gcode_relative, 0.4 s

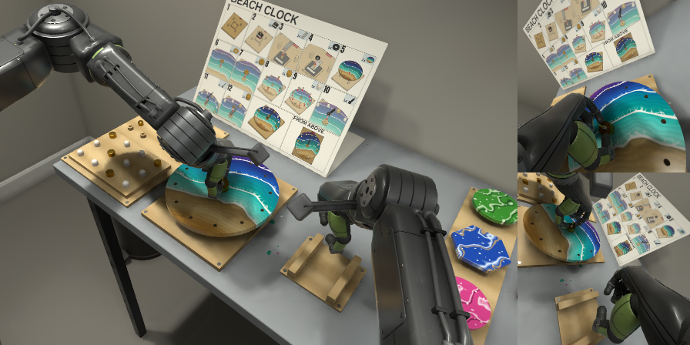R 553 -126 78, 0 0 -100, 50 86 0, 10, tips 17 29 106, 17 65 107, 6 43 74, -10 40 66, -22 39 60. L 491 96 42, 0 0 -100, -77 -64 0, 11, tips 17 -28 107, 18 -64 107, 6 -45 63, -10 -43 56, -22 -42 51. Base. Camera 204 -349 571, 48 56 -68, 79 -61 6

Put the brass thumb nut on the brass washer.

T1 G91 G1 X-0.1 Y0.4 Z0.1
T2 G91 G1 X1.5 Y-2.7 Z0.1 A0.0 B0.0 C0.0 S0.0
T2 M100 (index) 0.3 -0.5 1.0
